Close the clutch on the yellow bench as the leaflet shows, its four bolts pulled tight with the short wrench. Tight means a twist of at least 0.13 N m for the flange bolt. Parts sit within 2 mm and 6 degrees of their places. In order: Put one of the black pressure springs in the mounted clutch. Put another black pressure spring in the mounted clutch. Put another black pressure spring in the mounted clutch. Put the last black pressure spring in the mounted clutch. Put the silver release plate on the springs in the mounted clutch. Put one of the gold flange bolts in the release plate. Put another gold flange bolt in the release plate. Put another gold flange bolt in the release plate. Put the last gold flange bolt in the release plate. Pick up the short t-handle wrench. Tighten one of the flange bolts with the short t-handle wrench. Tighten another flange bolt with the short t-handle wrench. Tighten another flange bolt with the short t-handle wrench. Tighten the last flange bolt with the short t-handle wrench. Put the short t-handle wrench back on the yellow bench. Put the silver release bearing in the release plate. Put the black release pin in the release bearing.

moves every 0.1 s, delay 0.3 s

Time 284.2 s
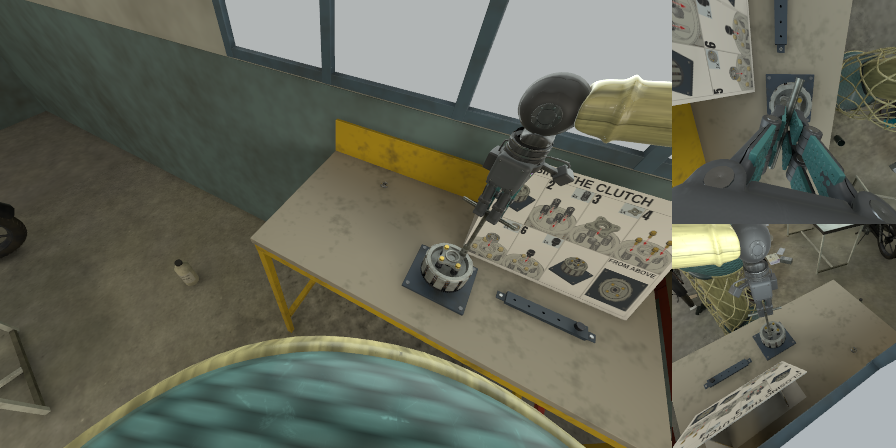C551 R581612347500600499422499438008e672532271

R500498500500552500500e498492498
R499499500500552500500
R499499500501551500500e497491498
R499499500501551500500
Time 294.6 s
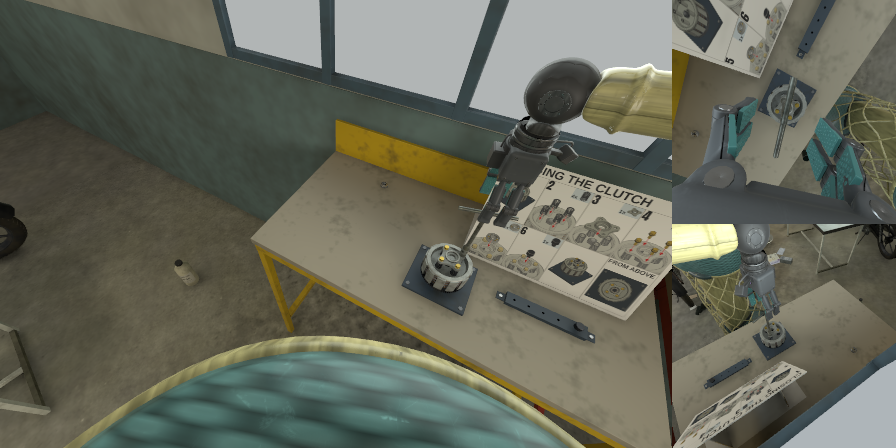C551 R581608347501600499468500405076e673536271

R499500500499450500500e502507501
R499500500500450499500
R499500500500451499500e502507501
R499500500500451500500
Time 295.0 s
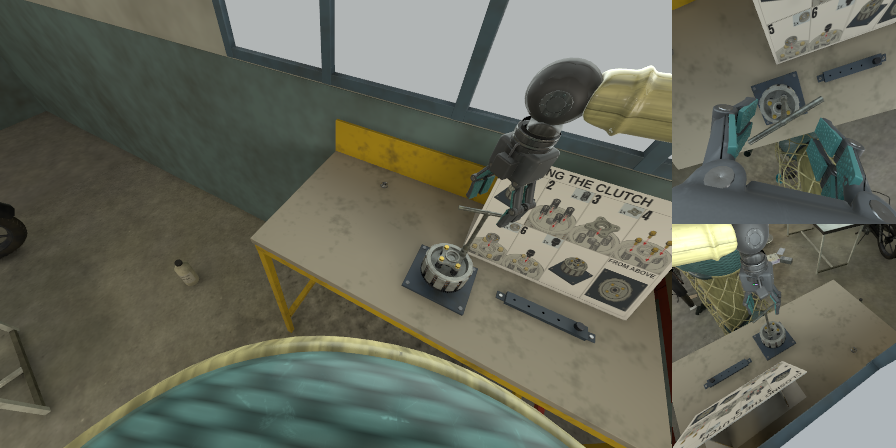C551 R581607347500600500552500415076e674539271

R500500500500450500500
R500500500500450500500e501506500
R499499500499450499500
R499500500499451499500e501506502
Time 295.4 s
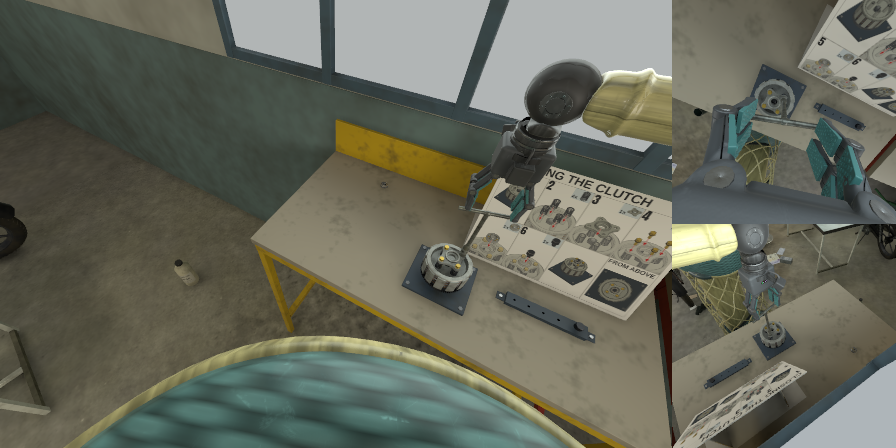C551 R581608347500600501596500473076e675542271

R499500500500467500500
R500500500500487500500
hold
hold
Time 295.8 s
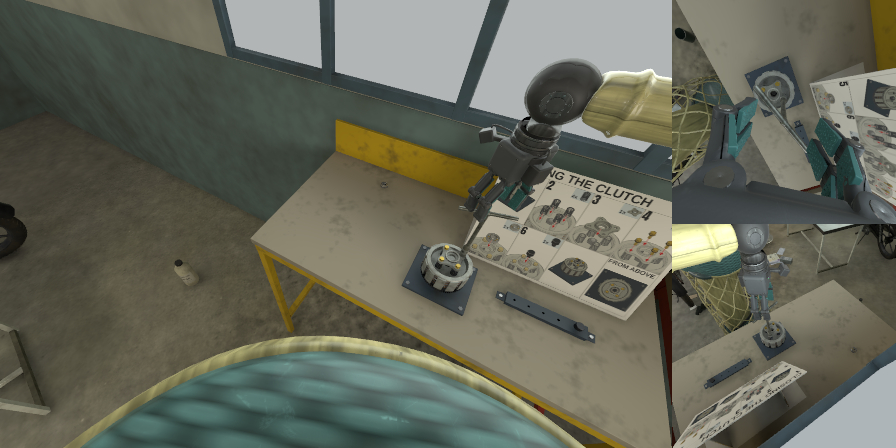C551 R581608347500600501590500544076e676544272

R499508500500492500500
R499516499500488500460
R499512499500510500460e501507502
R500503500501536500460
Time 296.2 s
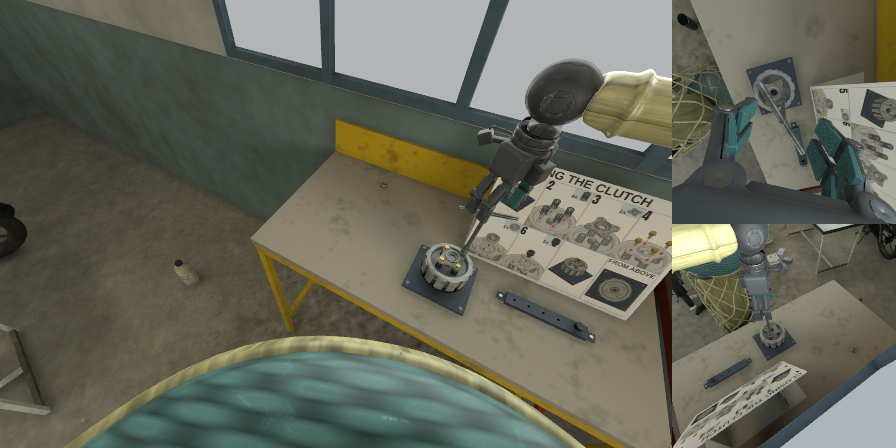C551 R581608347500600501587499550076e676545272

R499500500501548501460
R498499499500550501466
R499499499500550500500e499495500
R500500500500551500500
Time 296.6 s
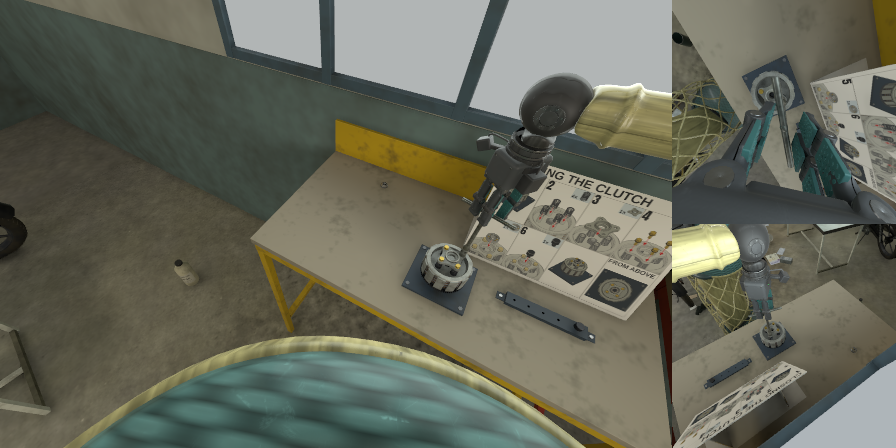C551 R581612347500600501597499525029e676546272

R500500500500552500500e499497501
R500499500500552500500
R499499500500552500500
R499499500500552500500e498495501
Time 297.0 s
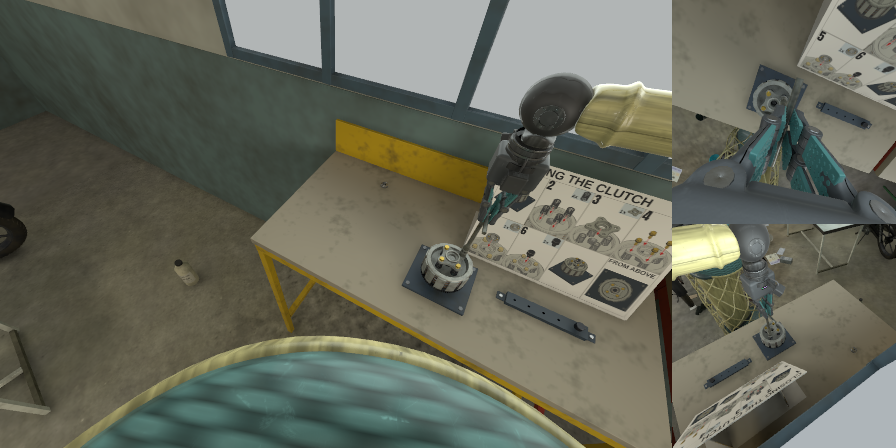C551 R581612347500600501587500451008e675544272

R499499500500552500500
R499499500500552500500
R499499500500552500500e498494500
R499499499501553500500
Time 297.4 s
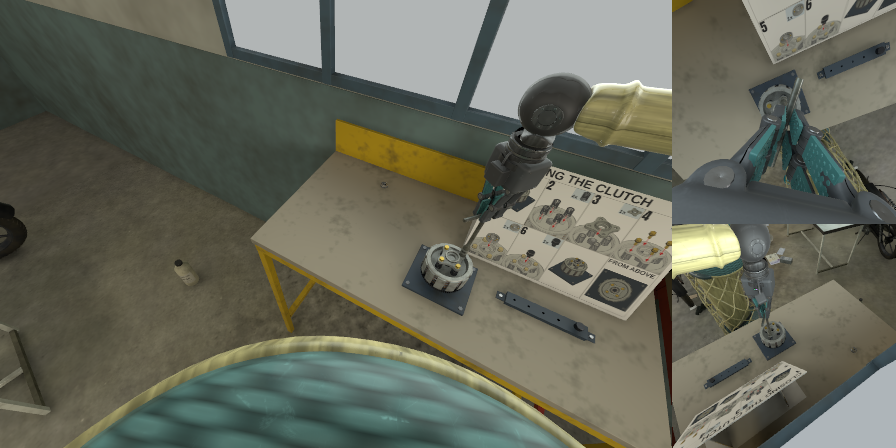C551 R581612347501600500527500404008e675542272

R499499499501552500500e499495499
R499499500500552500500
R499499500500552500500e499494499
R499499500500553500500
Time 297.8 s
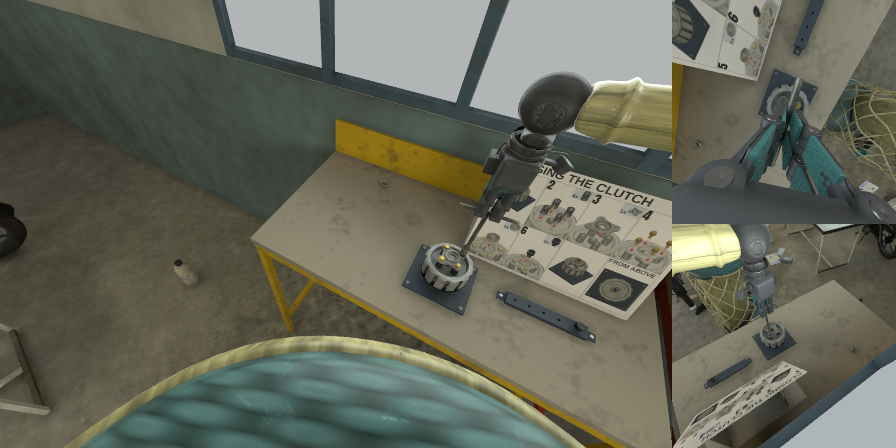C551 R581612347501600499450500413008e674538272

R500499500501552500500e499495498
R500499500501552500500
R499499500501552500500e499494498
R499499500500552500500
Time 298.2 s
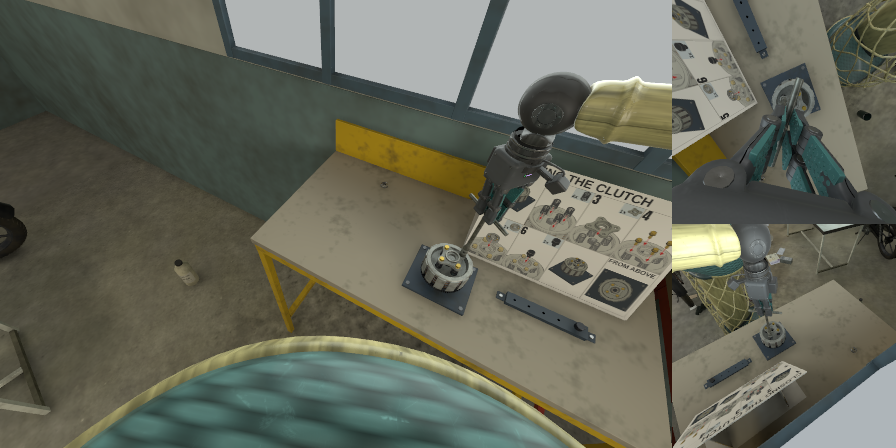C551 R581612347500600499406500465008e673536271

R499499500500552500500e498493499
R499499500501553500500
R499499500501552500500e498492498
R499499500501552500500
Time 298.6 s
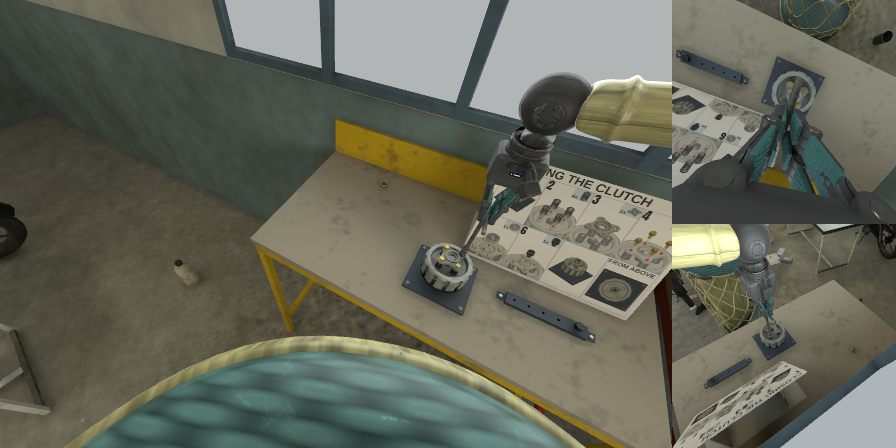C551 R581612347500600499414500550008e672533271

R499499500501553500500e498492497
R500499500501541500500
R500499500500521500500
R499499500500507500500
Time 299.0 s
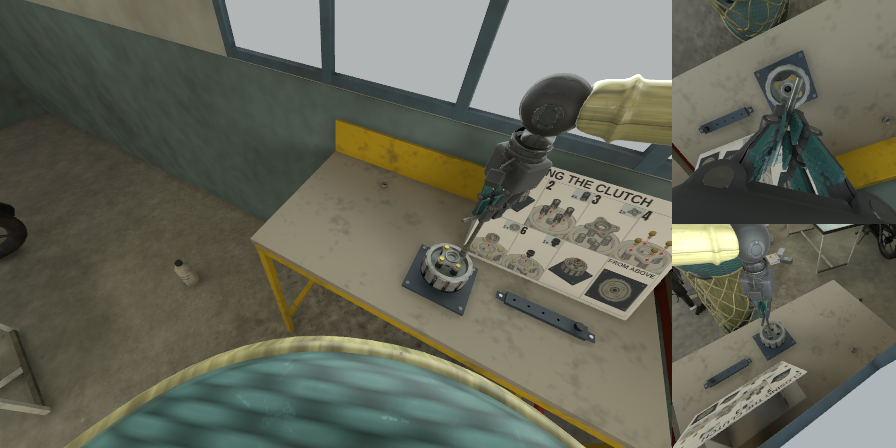C551 R581613347499600500474500597008e671529270

hold
hold
R499497500500499500500
R499495500500497500500
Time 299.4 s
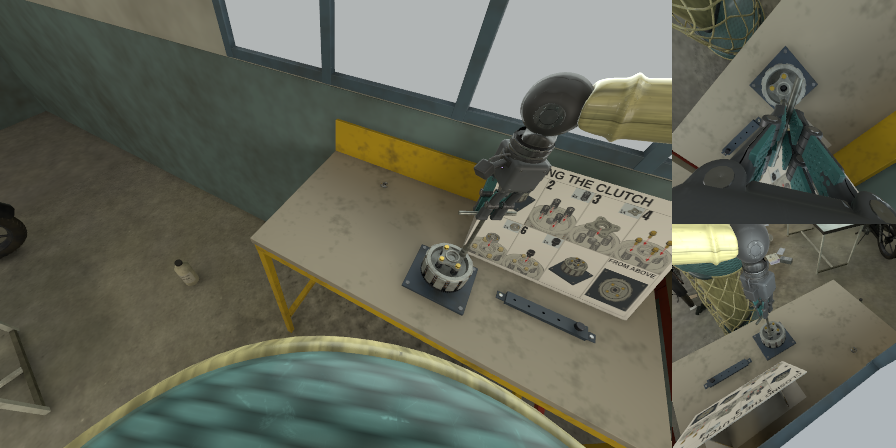C551 R581612347499600500501500600008e671528270

R499487500
R499481499500495500500
R499485499500478499500e502501498
R499495500500460499500e503508502
R500500501500452500500e503510502
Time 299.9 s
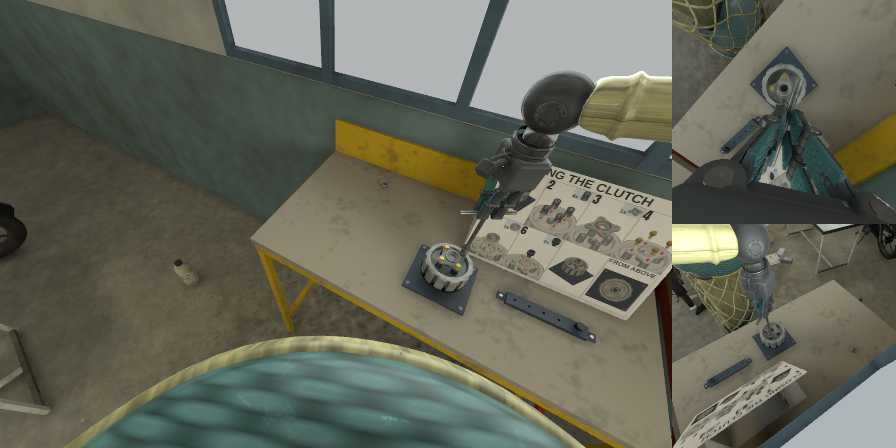C551 R581610347499600500498500600009e670527269

R500500500500450500500
R499499499500450500500e503508501
R498499499500448499500
R499500500500447499500e502509503
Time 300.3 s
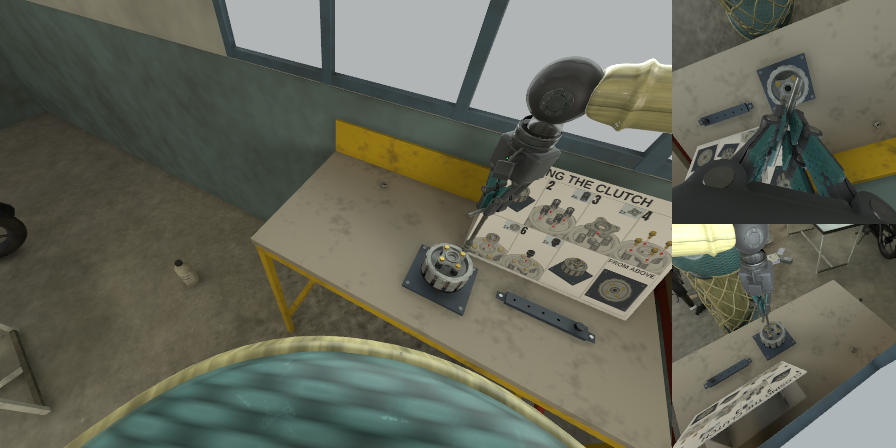C551 R581607347499600500450500586008e672529269

R500500500499448500500
R500500500499448500500e502509502
R499498500500448500500
R499499499500447499500e503509501
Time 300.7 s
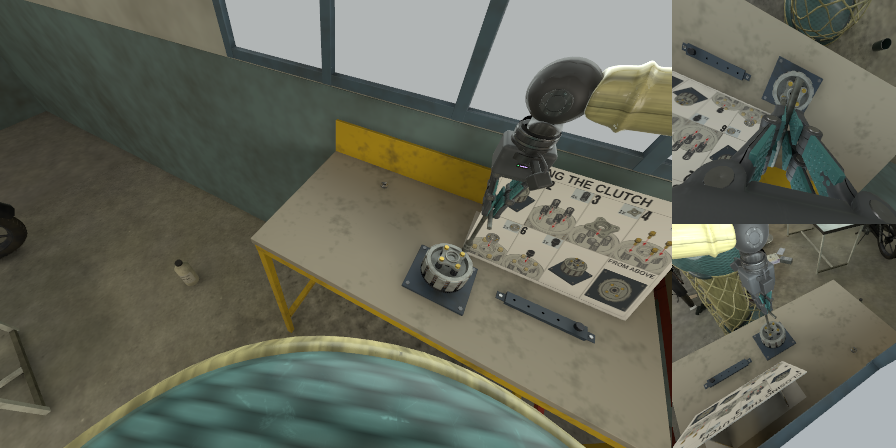C551 R581607347500600500403500526008e673533270

R499499500500447499500
R500500500500447500500
R500499500500447500500e502507500
R497500503500451500500
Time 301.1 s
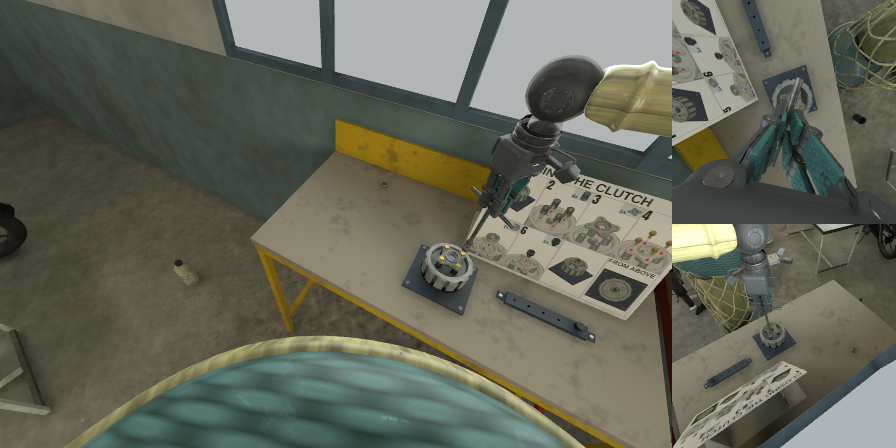C551 R581607347500600499414500450008e674536271

R487503515503465500500
R477507527506478502500e489502525
R472511533507483503500
R472515535507484503500
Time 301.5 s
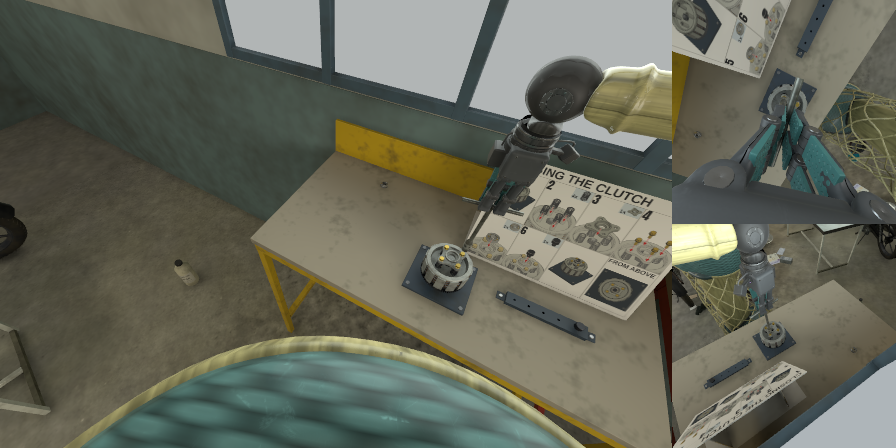C551 R581607347500600500474500403008e674538272

R472515535508484503500
R471515535508484503500e486508529
R471515534508484503500e487513528
R472516535508483504500e485511527
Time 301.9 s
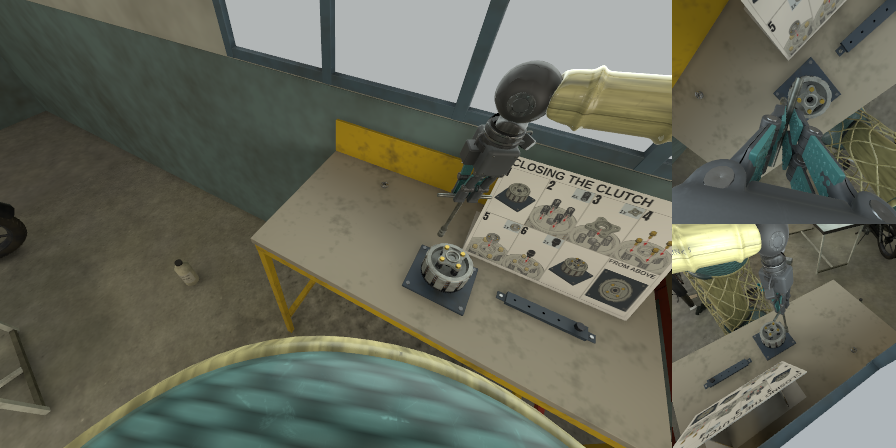C551 R570612360496600508503508400008e668539283

R472516535508484504500e485511526
R471515534508484503500e485513526
R471515534508484503500
R472516535508484504500
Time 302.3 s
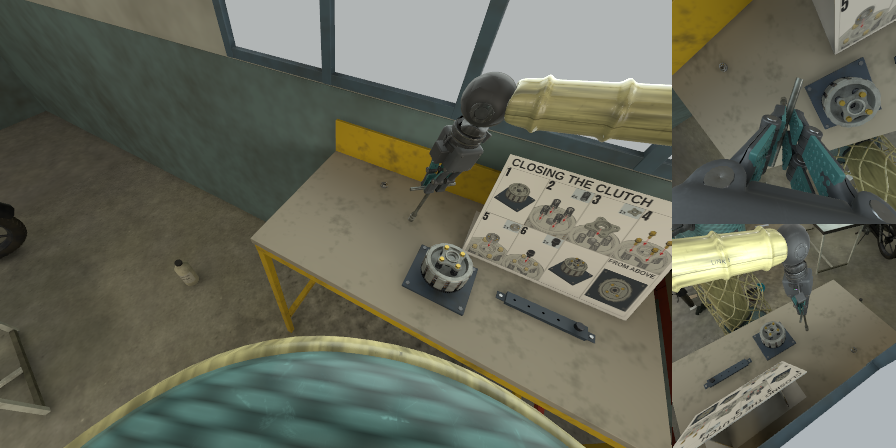C551 R558619375488598517527520406008e662543296

R472516535508484504500
R472516534508484503500e483519524
R472516534508484503500e482522524
R472516535508484503500e480522524
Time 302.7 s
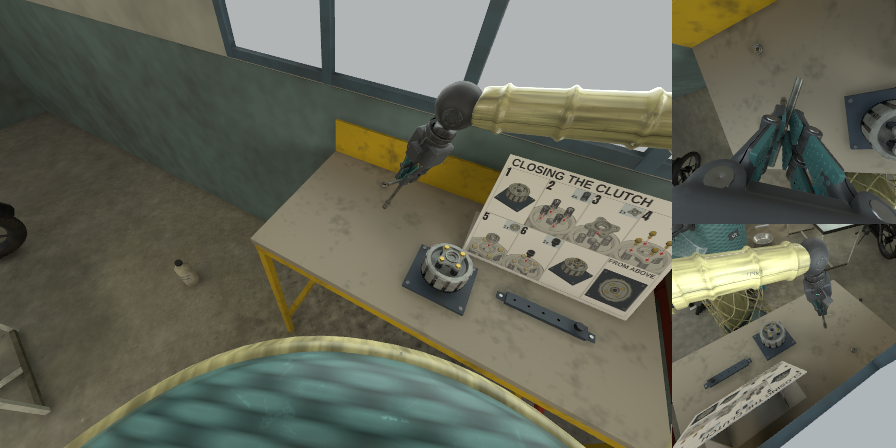C551 R545626390478595523548531418008e654548307

R472515535508484503500e481522522
R473516532507484504500
R479522525506488503500
R488527516504492501500
